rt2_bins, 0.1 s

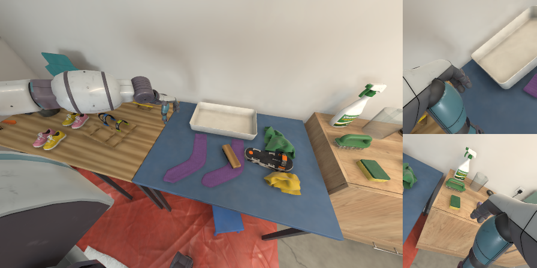R 491 -591 330, 0 0 -100, 100 0 0, 119, tips 21 -14 152, 30 130 154, 6 130 155. L 629 481 140, 1 0 -100, -100 -9 -1, 92, tips 22 -2 153, 34 -114 155, 9 -114 154. Base. Head 29 49. Camera 186 37 658, 58 32 -75, 48 -88 0

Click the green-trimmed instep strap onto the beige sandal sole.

0 128 128 128 128 128 128 0 128 128 128 128 128 128 128 128 128 128 147 126 128 128 128 57 128 128 128 128 128 128 128 128 128 128 128 128 128 128
